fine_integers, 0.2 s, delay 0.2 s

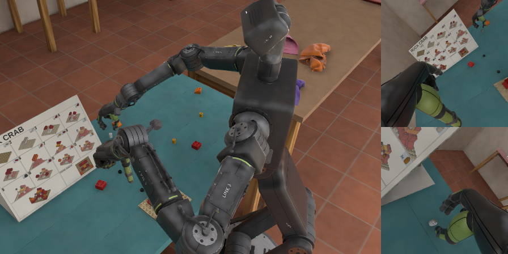R 652 -168 58, 0 0 -100, 100 3 0, 33, tips 15 23 124, 24 71 126, 7 71 125, -10 41 66, -22 39 59. L 401 288 335, 0 0 -100, -90 44 0, 72, tips 15 12 123, 15 -105 124, 6 -44 74, -10 -40 66, -22 -40 59. Base. Camera 29 981 1164, 17 -74 -65, -97 -25 4
65189,-16813,5782,21840,22550,24,3274,1510,2292,12409,2390,7057,12553,651,7073,12531,-1007,4068,6619,-2159,3950,5949,40067,28812,33488,16622,-26605,20,7158,1535,1208,12307,1521,-10541,12372,617,-4360,7406,-999,-4021,6569,-2158,-3956,5931,0,0,0

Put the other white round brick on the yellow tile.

65098,-16776,5344,21846,22545,19,3300,1520,2271,12411,2407,7087,12551,647,7110,12528,-1009,4069,6630,-2138,3951,5954,40062,28810,33489,16619,-26601,17,7133,1541,1212,12309,1542,-10514,12425,600,-4375,7451,-1000,-4023,6583,-2140,-3956,5934,19,4,0
